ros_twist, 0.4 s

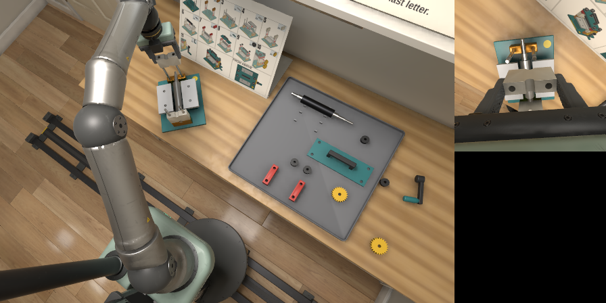R 574 361 199, -1 -1 -100, 65 -76 0, 71. Base. Camera 267 -207 958, 17 27 -95, 54 -83 -14

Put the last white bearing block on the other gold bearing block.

twist: {linear: {x: 0.010, y: 0.051, z: -0.033}, angular: {x: -0.01, y: 0.00, z: 0.04}}
gripper: {position: 0.059}
cmd_vel: {linear: {x: 0.000, y: 0.000}, angular: {z: 0.000}}
